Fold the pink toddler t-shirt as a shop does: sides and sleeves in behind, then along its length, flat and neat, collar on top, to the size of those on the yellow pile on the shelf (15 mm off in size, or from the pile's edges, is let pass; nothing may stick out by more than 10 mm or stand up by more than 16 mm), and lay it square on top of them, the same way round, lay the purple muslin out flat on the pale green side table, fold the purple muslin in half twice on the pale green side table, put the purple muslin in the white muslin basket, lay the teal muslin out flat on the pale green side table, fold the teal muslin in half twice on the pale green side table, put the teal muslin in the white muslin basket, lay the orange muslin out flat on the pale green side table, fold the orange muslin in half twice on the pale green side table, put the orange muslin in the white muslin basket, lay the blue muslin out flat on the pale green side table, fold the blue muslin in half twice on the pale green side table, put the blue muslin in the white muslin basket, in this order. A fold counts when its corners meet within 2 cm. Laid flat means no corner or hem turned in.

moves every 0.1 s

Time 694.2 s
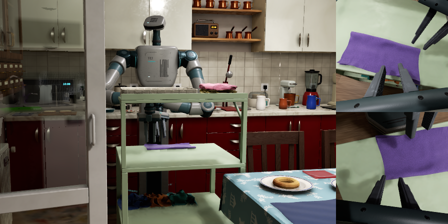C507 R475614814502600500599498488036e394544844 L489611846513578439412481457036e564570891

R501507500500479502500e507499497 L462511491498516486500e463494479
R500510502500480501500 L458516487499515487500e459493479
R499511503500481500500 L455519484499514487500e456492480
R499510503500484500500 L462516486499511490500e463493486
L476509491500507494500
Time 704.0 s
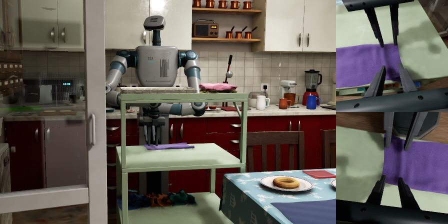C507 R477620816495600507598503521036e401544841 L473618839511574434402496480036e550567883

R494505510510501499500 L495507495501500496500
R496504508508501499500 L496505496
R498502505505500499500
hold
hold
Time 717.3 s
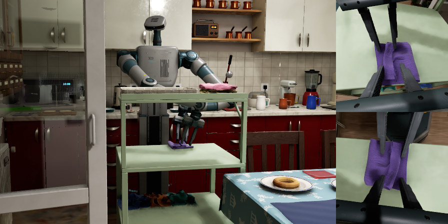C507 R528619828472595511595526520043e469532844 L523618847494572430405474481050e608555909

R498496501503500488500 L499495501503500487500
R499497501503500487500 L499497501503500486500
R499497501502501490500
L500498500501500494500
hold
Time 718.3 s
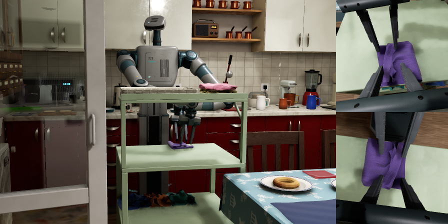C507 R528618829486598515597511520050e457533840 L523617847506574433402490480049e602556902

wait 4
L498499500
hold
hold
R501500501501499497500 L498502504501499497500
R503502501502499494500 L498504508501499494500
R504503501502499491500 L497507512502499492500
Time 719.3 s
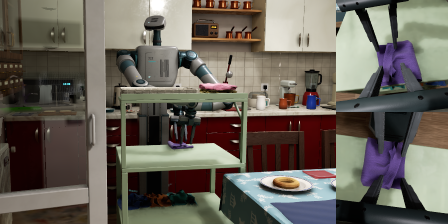C507 R529619829488598515598508520050e456534840 L522617847508574433402492480049e600557901

R504504501502500491500 L498507512502500491500
R504504501502500493500 L499506510
R502506501 L500505506
R501507501 L501505503
R501507502 L502504502
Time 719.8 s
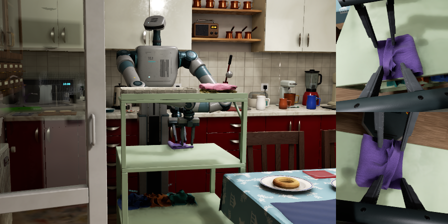C507 R530621829497598518598500521050e453536840 L522620851513575435402500480049e597560901

R503504502 L505502502
R506502503 L509501503e509495502
R509500503 L512499503e512493503
R511500503 L514499504e513492504
R511499503 L514499504e513492505
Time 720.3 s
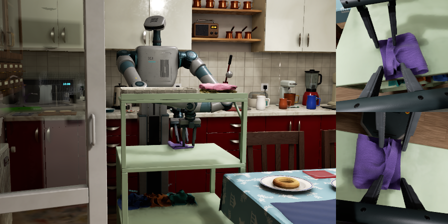C507 R533623829496598518598500521050e456537841 L526621851513575435402500480049e600559902

R511499503 L515499504
R511499503 L514499504
R511499504 L513499504
R511499504 L513500504
R511499503 L513500504
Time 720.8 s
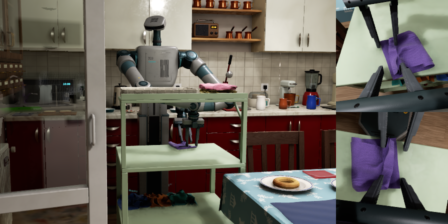C507 R538623830496598518598500521050e461536843 L532621853513575435402500480050e605556905

R511499503 L514500503
R510500503 L512499503
R507500503 L509499502
hold
hold
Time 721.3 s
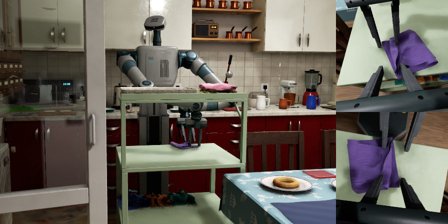C507 R542623831496598518598500521050e466536845 L537621854513575435402500480050e609554908

L499499501
hold
hold
R499497501 L498499501500500499492
R499495501 L497499501
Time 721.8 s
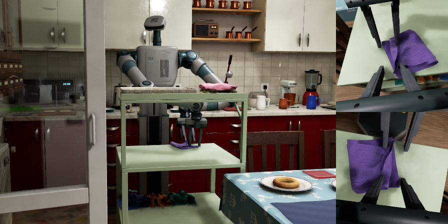C507 R542623831497598518598500521050e466536845 L537621854514575435402500480041e609554908

R498493500 L495499500500500499492
R498492500 L495499500e497500495
R498492500 L495499500499500500492e497499495
R499492501499500500500 L496499500
R499492501 L496498500500500500492
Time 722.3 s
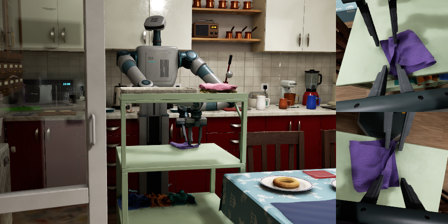C507 R542620831497598517598500520050e465535844 L535621853514574434402500480025e608554907

R499492501 L496498500500500500500
R498493501 L495498500500500500492
R498493501 L495499500
R498493501 L495499500500500500496
R498493501 L495499500
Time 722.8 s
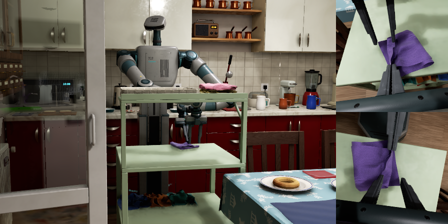C507 R542618831496599517598500520050e464533843 L534621853514574434402500480002e607555906

R498493501 L495499500500500500497
R498493501 L495499500
hold
R499496500
hold
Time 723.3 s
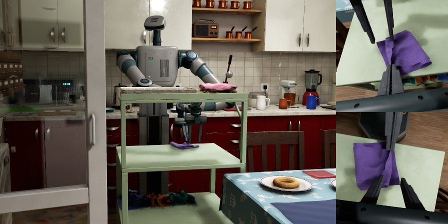C507 R542616831496599517598500521050e463533842 L533621853514574434402500480002e606556906

hold
hold
R498498501 L499495501
R497497501 L498492501
R497496501e498503501 L497489501
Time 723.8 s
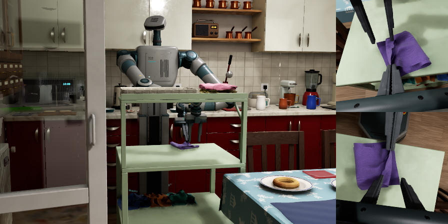C507 R541615831496599517598500521050e463532842 L532620853514574434402500480002e606555905

R497495501 L497489501
R497495501 L496489501
R496495501500501500500 L497489501
R496496501 L497488501
R495496500 L496488501
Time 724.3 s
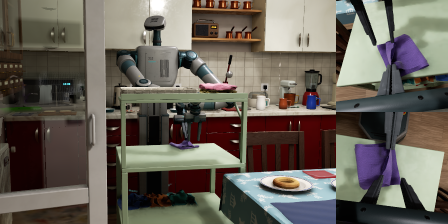C507 R541614831497599517598500520050e462533842 L532615853514574435402500480002e606555904

R495495500 L495488501
R495495500 L496489501e498497493
R496496500 L497492501
hold
hold
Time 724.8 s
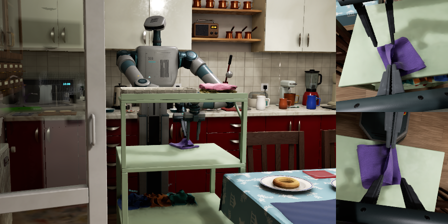C507 R539613831497599517598500520050e460533841 L531612853514574435402500480002e605555903

hold
R498499501
R493499503 L499498501
R488500504 L500497501
R484500505500499500500 L500497500
R484500505 L500497500
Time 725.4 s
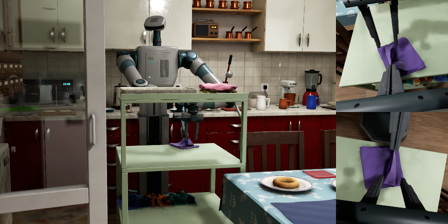C507 R536613832497599517598500520050e457533840 L531612853514574435402500480002e605554903

R488500504
hold
R497499502
hold
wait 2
R499503501 L500498501
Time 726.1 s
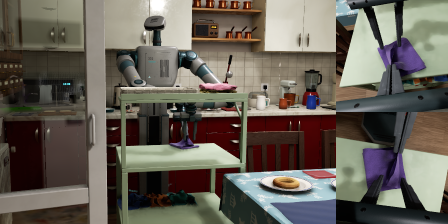C507 R534613832496598517598500521050e454534839 L531612853514574435402500480002e605554903

R499507500
R499511501
R499512501 L500498500
R499512501
R499511501
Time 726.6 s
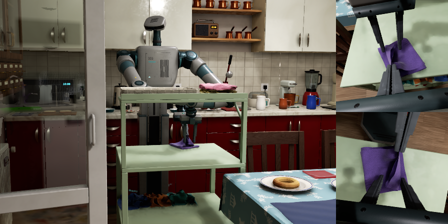C507 R534618832496598517598500521050e455536840 L531611853514574435402500480002e606554903

R499508500 L499498501
hold
hold
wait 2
R500499501500501499492
R501498501
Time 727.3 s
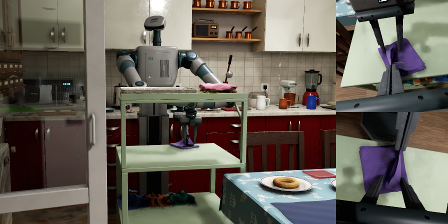C507 R534620832497598517598500520050e455537841 L531611853514574434402500480002e606554903

R501498502
R502498502500500500500
R502498502
R502498501500500500492
R501498501
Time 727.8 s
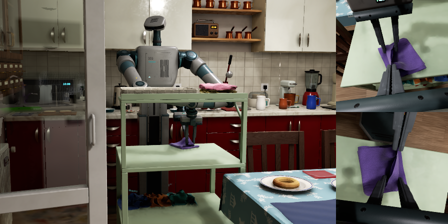C507 R535619832497598517598500520034e456536841 L531611853514574435402500480002e606554903

R501498501500500500492 L499499500
R502499501
R502499501500500500492
R502499501 L499500500500501500500
R502498502500500500492
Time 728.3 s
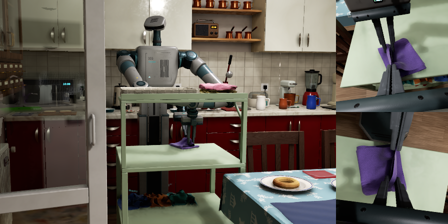C507 R536619832497598517598500520012e457536841 L531611853513574434402500480002e606554903

hold
R500498501500500500495 L499499501
R499499501
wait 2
R499499501500500499496
hold
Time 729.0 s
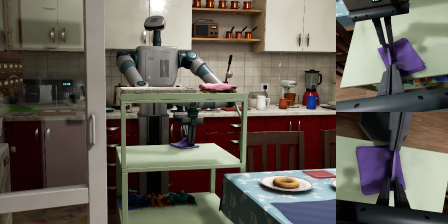C507 R537619833497598517598500520011e458536841 L531611853513574434402500480002e606553903

hold
hold
R498493500 L496495500
R497488500499500501500 L492491498
R497483499 L489488497
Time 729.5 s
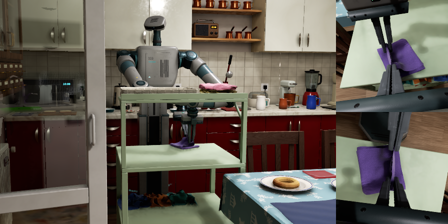C507 R537617833497598517598500520011e457536841 L530610853513574434402500480002e605554902

R497482499 L488487496499499499500
R497482499 L488487497
R496482499 L487487496
R492483497 L485488495e487499485
R489483496 L483488493
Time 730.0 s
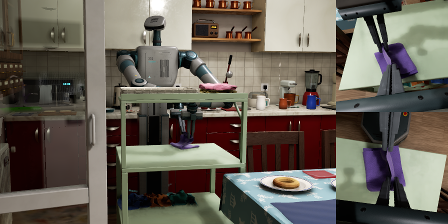C507 R535610832496599516598500520011e455532838 L525605851514574434402500480002e601555898

R485483494 L481489492
R484483493 L480489492
R483483492 L480489492
R484484493 L480489493
R488488495500499500497 L486492495
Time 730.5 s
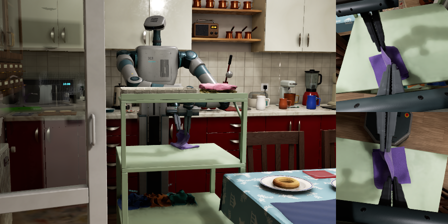C507 R529604828497599517598500520004e449529835 L518601847514574434402500480002e593556892

R493493498
hold
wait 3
L498499501
hold
hold
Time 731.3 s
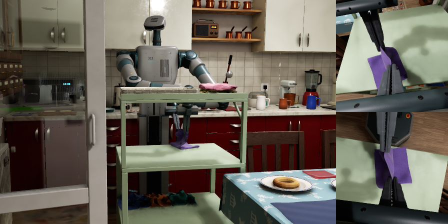C507 R528603828496599517598500521003e448528834 L517600846514574434402501479002e591556890

R494495498500498500500 L494496498501498500500
R489491495500496500500 L489493495501495501500e484501488
R485487492500493500500 L485490492501493501500
R483485491500492499500 L484489491500492500500
R483485492500492500500 L483488490500492500500e473501483
